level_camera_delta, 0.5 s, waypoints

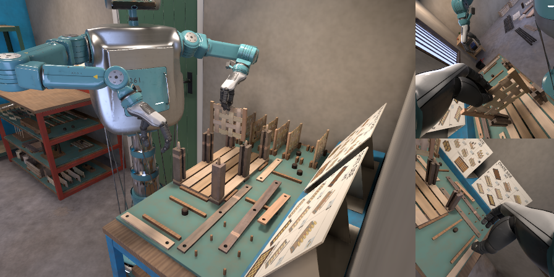R -155 376 748, 0 100 1, 92 0 -40, 50, tips 15 14 125, 21 79 126, 4 79 126. L 86 342 1027, 0 100 -3, 57 2 82, 1, tips 15 -38 124, 24 -54 125, 6 -54 125. Base. Camera 655, 1 43 91, 100 -2 0

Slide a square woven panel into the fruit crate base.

R500500500500500500499t500500500i500500500m500500500 L500507500500500500499t501488496i499506498m499506497 B500500500
